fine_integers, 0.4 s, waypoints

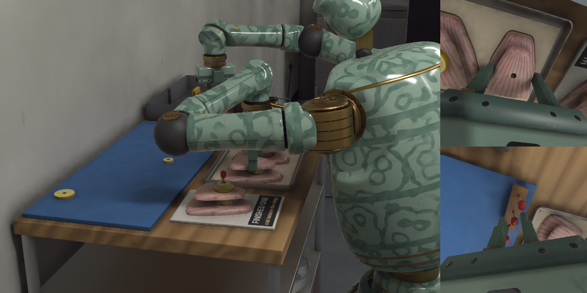R 656 -140 96, 0 0 -100, -67 -74 0, 27. L 380 95 47, 0 0 -100, -35 94 0, 73. Base. Camera -384 1405 601, 52 -79 -32, -84 -55 -1
65607,-14040,9640,29282,-11323,41,2668,37995,9547,4710,-5556,30906,17,7318,0,0,0

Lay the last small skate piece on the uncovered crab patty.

65543,-14039,9692,29326,-11336,46,1954,37975,9584,4746,-5544,30852,-72,8897,5,1,-2
